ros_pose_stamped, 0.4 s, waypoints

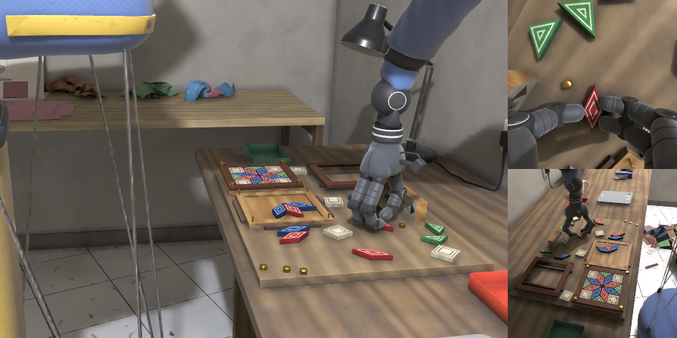R 638 -74 28, -1 0 -100, -91 -42 1, 20, tips 0 -22 159, 15 20 160, -15 20 160. Camera 3 -1044 497, 33 89 -30, 94 -34 3
pose: {position: {x: 0.6378, y: -0.0745, z: 0.0278}, orientation: {x: 0.843, y: -0.538, z: -0.003, w: 0.001}}
gripper: {position: 0.0199}
thumb: {thumb_x: 0.0000, thumb_y: -0.0224, thumb_z: 0.1586}
index: {index_x: 0.0152, index_y: 0.0200, index_z: 0.1601}
middle: {middle_x: -0.0152, middle_y: 0.0200, middle_z: 0.1600}

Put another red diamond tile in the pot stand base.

pose: {position: {x: 0.6048, y: -0.0346, z: 0.0528}, orientation: {x: 0.926, y: -0.378, z: -0.001, w: 0.002}}
gripper: {position: 0.0050}
thumb: {thumb_x: 0.0000, thumb_y: -0.0177, thumb_z: 0.1566}
index: {index_x: 0.0152, index_y: 0.0160, index_z: 0.1582}
middle: {middle_x: -0.0152, middle_y: 0.0168, middle_z: 0.1586}
